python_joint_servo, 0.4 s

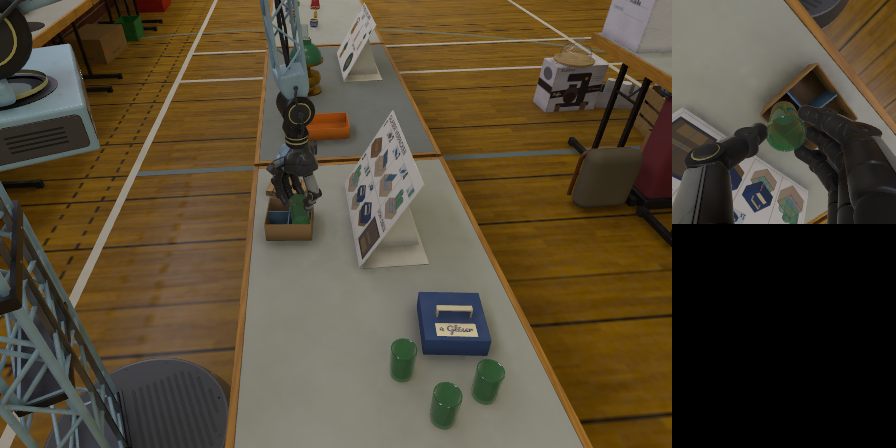R joints -10 66 -1 109 18 6 -116, 607 98 129, -2 2 -100, -30 95 3, 48, tips 0 -34 175, 30 26 176, 0 38 179, -30 27 176. Torso joints 813. Base. Camera 208 -919 893, 35 70 -62, 89 -46 -1
arm.servo_j([-0.174, 1.144, -0.010, 1.903, 0.323, 0.112, -2.025])
arm.gripper.move(0.048)
arm.move_thumb(0.000, -0.034, 0.175)
arm.move_index(0.030, 0.026, 0.176)
arm.move_middle(0.000, 0.038, 0.179)
arm.move_ring(-0.030, 0.027, 0.176)
torso.move(0.813)
base.move(0.000, 0.000, 0.000)

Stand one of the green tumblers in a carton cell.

arm.servo_j([-0.164, 1.216, 0.003, 1.856, 0.309, 0.081, -2.016])
arm.gripper.move(0.033)
arm.move_thumb(0.000, -0.025, 0.173)
arm.move_middle(0.000, 0.023, 0.175)
arm.move_ring(-0.030, 0.026, 0.176)
